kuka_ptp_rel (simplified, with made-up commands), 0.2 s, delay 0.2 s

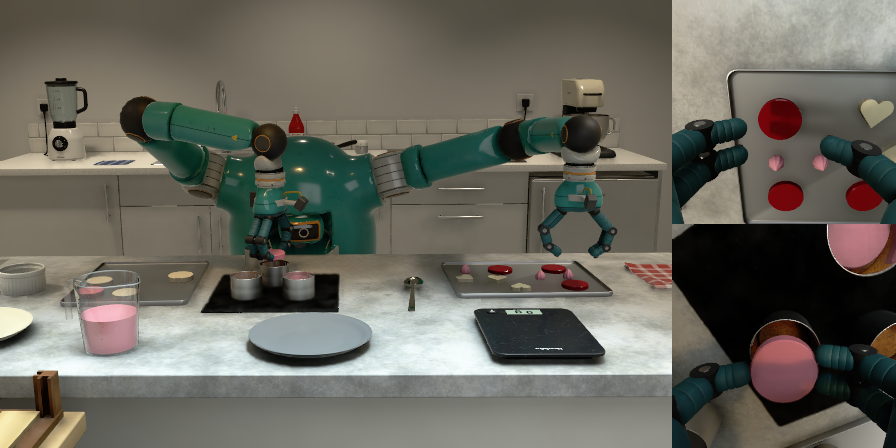R joints 144 50 -97 99 119 -79 98, 471 -29 59, 0 1 -100, 91 -42 0, 45, tips 0 -32 130, 12 30 130, -12 30 130. L joints 132 95 -102 64 -73 96 -96, 517 566 73, 1 0 -100, -2 -100 0, 54, tips 0 36 133, 12 -35 134, -12 -35 134. Torso joints 374. Base. Camera 2003 127 448, -98 -2 -21, -2 100 -1

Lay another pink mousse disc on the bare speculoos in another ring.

R: PTP_REL {A1 -0.06, A2 -0.07, A3 -0.01, A4 0.02, A5 -0.06, A6 0.07, A7 0.06}
R: GRIP(42.9)
L: GRIP(53.9)
